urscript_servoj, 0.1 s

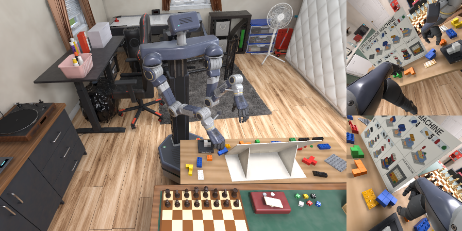R joints -45 35 19 78 -9 -73 5, 531 90 81, -4 9 -100, 93 37 0, 19, tips 15 23 125, 15 70 125, 6 43 75, -10 41 66, -21 39 60. L joints 2 11 24 132 12 -108 -20, 380 279 162, 0 0 -100, -100 0 0, 96, tips 15 12 123, 21 -106 124, 4 -106 125, -13 -107 122, -28 -104 102. Torso joints 560. Base. Camera 1274 -323 1021, -76 14 -64, 23 97 -5
servoj([-0.7788, 0.6060, 0.3328, 1.3552, -0.1544, -1.2775, 0.0887]) # right
rq_move(205) # right
set_thumb([0.015, 0.023, 0.125]) # right
set_index([0.015, 0.070, 0.125]) # right
set_middle([0.006, 0.043, 0.075]) # right
set_ring([-0.010, 0.041, 0.066]) # right
set_little([-0.021, 0.039, 0.060]) # right
servoj([0.0341, 0.1899, 0.4138, 2.3005, 0.2066, -1.8798, -0.3408]) # left
rq_move(0) # left
set_thumb([0.015, 0.012, 0.123]) # left
set_index([0.021, -0.106, 0.124]) # left
set_middle([0.004, -0.106, 0.125]) # left
set_ring([-0.013, -0.107, 0.122]) # left
set_little([-0.028, -0.104, 0.102]) # left
set_torso([0.560])
set_base([0.000, 0.000, 0.0000])

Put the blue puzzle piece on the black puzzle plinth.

servoj([-0.7626, 0.6514, 0.3812, 1.2886, -0.1132, -1.2972, 0.1641]) # right
rq_move(206) # right
set_index([0.015, 0.070, 0.126]) # right
